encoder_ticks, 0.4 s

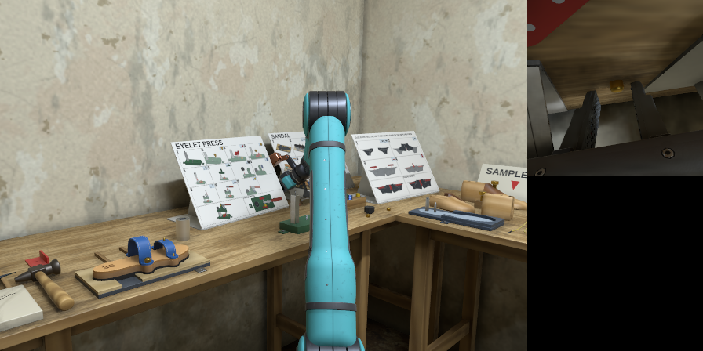R joints 66 24 91 58 56 -97, 557 -734 20, 76 0 -64, 0 100 0, 33. Camera -189 782 386, 46 -87 -17, -89 -46 0
2800,2324,3086,2702,2686,947,33

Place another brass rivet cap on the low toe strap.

2798,2326,3088,2704,2682,945,33
